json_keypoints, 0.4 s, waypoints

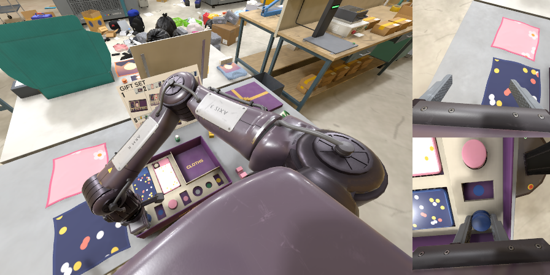R 336 54 55, 0 0 -100, -98 21 0, 34. L 411 404 236, 64 0 -77, 0 -100 0, 110. Base. Head -41 53. Camera 111 -46 698, 45 -40 -80, -66 -75 0
{"right": {"points": [335.5, 53.4, 175.2, 361.9, 48.2, 55.2, 309.3, 59.2, 55.3]}, "left": {"points": [333.8, 403.8, 328.5, 411.0, 338.9, 236.5, 410.8, 468.9, 236.5]}, "base": [0.0, 0.0, 0.000], "head": [-0.718, 0.927]}

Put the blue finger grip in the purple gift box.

{"right": {"points": [335.8, 53.6, 174.7, 369.6, 46.6, 54.7, 302.3, 60.7, 54.7]}, "left": {"points": [333.8, 403.6, 328.5, 411.0, 338.7, 236.6, 410.7, 468.7, 236.5]}}
